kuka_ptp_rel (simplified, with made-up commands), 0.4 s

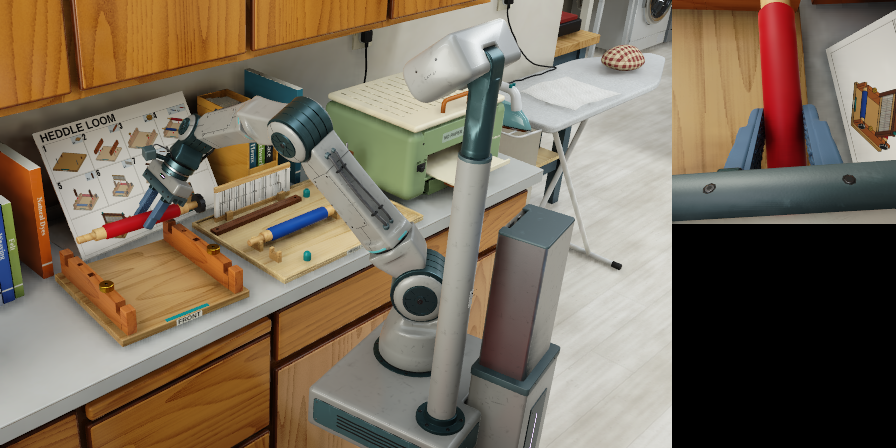R joints -26 36 -38 87 63 60 67, 686 110 117, 32 47 -82, 94 -27 21, 31. Torso joints 496. Base. Camera -546 1293 1017, 47 -75 -47, -83 -55 5

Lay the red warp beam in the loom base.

PTP_REL {A1 -1.47, A2 4.03, A3 0.00, A4 -4.28, A5 1.82, A6 -0.56, A7 2.47}
GRIP(0.0)
